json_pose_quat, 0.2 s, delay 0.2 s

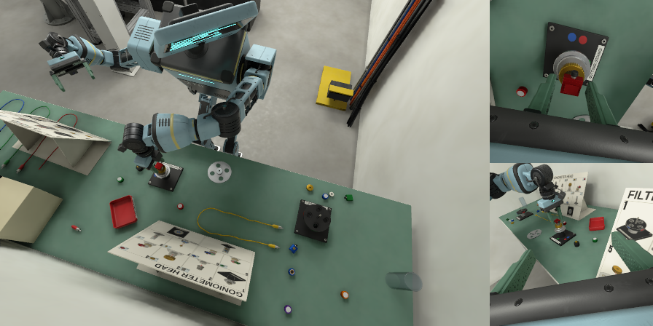R 360 -439 269, 60 78 -19, 79 -61 -1, 110. L 552 -34 121, 1 7 -100, -100 0 -1, 43. Base. Camera 837 403 986, -42 -10 -90, -29 96 3
{"right": {"position": [0.360, -0.439, 0.269], "rotation": [0.281, -0.695, -0.338, -0.569], "gripper": 0.110}, "left": {"position": [0.552, -0.034, 0.121], "rotation": [0.029, -0.706, 0.707, 0.021], "gripper": 0.043}, "base": [0.000, 0.000, 0.000]}

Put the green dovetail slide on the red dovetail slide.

{"left": {"position": [0.551, -0.034, 0.124], "gripper": 0.048}}
